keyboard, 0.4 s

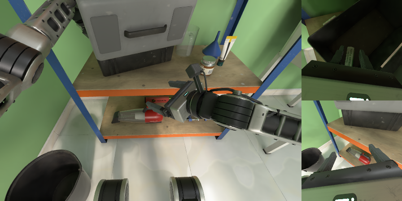R 36 287 298, -60 42 68, 68 -18 71, 100. L -207 243 609, 27 81 52, 88 2 -48, 46. Camera 373, 0 73 68, 100 0 0

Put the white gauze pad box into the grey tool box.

L> d11 r42 w23 i12 e7 j1
